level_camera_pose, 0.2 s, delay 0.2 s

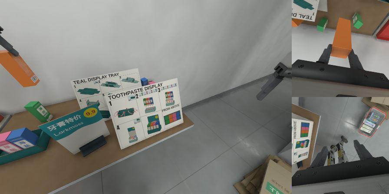R 387 186 207, 0 100 0, 86 0 -50, 75. L -556 113 405, -15 91 38, -94 0 -35, 46. Base. Head 0 40. Camera 1354, 0 64 77, 100 0 0
R597547302500600500586500450075 L361528351485591538406500465046 B500500500 E500500

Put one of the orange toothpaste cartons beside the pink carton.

R596547302500600500586500450075 L360528351485591538406500465041 B593510618
